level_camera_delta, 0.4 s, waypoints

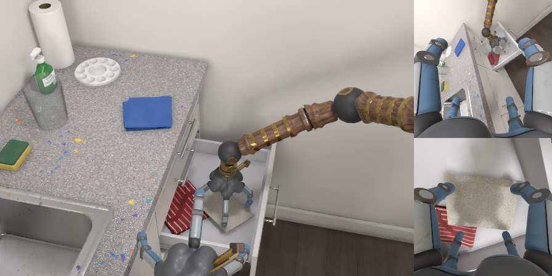R 53 1355 1051, -5 100 3, -1 3 -100, 166, tips 0 -94 180, 92 0 180, 0 92 180, -92 0 180. L -36 818 525, 1 50 86, 99 10 -8, 195, tips 0 110 179, 110 0 179, 0 -110 179, -110 0 179. Camera 1418, -1 69 72, 100 1 0

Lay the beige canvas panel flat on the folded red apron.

R503503497502466502504t500499499i503500499m500503499r497500499 L500500500500500500500
